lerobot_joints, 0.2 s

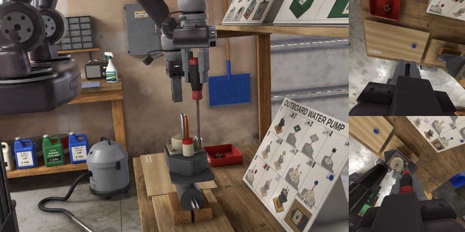R joints -9 16 27 93 0 45 -43, 447 -130 390, -1 -1 -100, 79 -62 -1, 30. L joints -1 10 63 72 0 34 1, 437 185 284, 1 0 -100, 0 -100 0, 19. Torso joints 997. Base. Camera 267 -1110 533, 12 97 -23, 99 -14 -7
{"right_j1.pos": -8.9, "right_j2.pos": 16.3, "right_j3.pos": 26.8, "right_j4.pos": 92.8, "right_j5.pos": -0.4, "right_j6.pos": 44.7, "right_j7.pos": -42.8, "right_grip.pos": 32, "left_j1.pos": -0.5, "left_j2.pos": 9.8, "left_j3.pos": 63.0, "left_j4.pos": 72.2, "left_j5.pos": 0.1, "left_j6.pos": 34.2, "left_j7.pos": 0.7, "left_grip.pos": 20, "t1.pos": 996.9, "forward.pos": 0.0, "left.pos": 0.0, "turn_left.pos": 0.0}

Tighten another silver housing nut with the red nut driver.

{"right_j1.pos": -8.7, "right_j2.pos": 16.2, "right_j3.pos": 26.9, "right_j4.pos": 92.9, "right_j5.pos": -0.1, "right_j6.pos": 44.5, "right_j7.pos": -12.6, "right_grip.pos": 22, "left_j1.pos": -0.6, "left_j2.pos": 9.7, "left_j3.pos": 63.0, "left_j4.pos": 72.3, "left_j5.pos": 0.0, "left_j6.pos": 34.2, "left_j7.pos": 0.8, "left_grip.pos": 20, "t1.pos": 997.0, "forward.pos": 0.2, "left.pos": -0.1, "turn_left.pos": 0.0}
